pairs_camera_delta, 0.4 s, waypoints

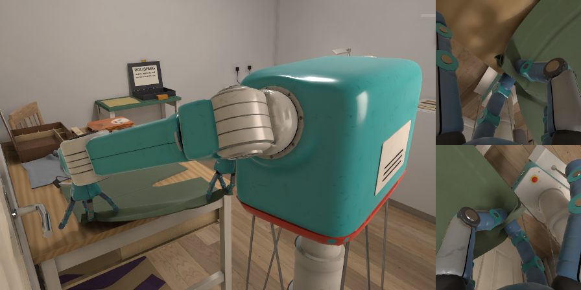R 30 153 1109, 2 93 35, 58 28 -76, 0, tips 0 -11 122, 75 0 122, 0 2 121, -76 0 122. L -381 216 970, 2 93 36, -57 -28 77, 2, tips 0 18 122, 80 0 120, 0 3 122, -77 0 121. Base. Camera 1383, -2 -94 -35

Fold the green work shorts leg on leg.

R: position x=-1 y=+1 z=+1 grip=-1 thumb thumb_x=+0 thumb_y=+22 thumb_z=-16 index index_x=+0 index_y=+0 index_z=+0 middle middle_x=+0 middle_y=-29 middle_z=-27 ring ring_x=+0 ring_y=+0 ring_z=+0 | L: position x=-1 y=+1 z=+1 rotation rx=+0.1 ry=+0.1 rz=+0.1 grip=-2 thumb thumb_x=+0 thumb_y=-23 thumb_z=-14 index index_x=+4 index_y=+0 index_z=-3 middle middle_x=+0 middle_y=+30 middle_z=-30 ring ring_x=+0 ring_y=+0 ring_z=+0 | base forward=-13 left=+0 turn_left=+0.0
